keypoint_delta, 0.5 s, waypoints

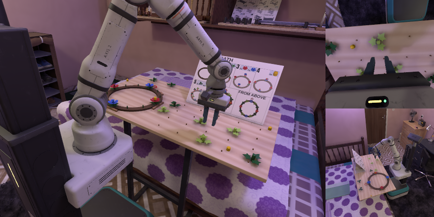R 211 407 662, 0 100 1, -84 0 54, 28. Base. Camera 506, 2 47 88, 100 -4 0

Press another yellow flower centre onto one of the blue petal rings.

R568516420500500498500501498 B500500500
